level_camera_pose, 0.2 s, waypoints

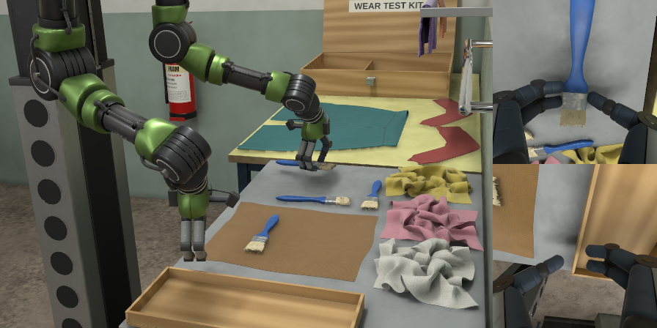R -117 543 1025, 0 100 0, -6 0 -100, 28, tips 0 -23 129, 12 22 131, -12 22 131. L 160 572 1544, 1 100 1, 62 -2 79, 29, tips 0 24 128, 12 -22 130, -12 -23 131. Base. Camera 1405, -2 34 94, 100 5 0
R471636506500600500494500400028t500500500i500500500m500500500 L540643636501600501562498579029t500500500i500500500m500500500 B500500500

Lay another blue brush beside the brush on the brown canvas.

L540643635501600501560498580014t500497499i500502500m500503499
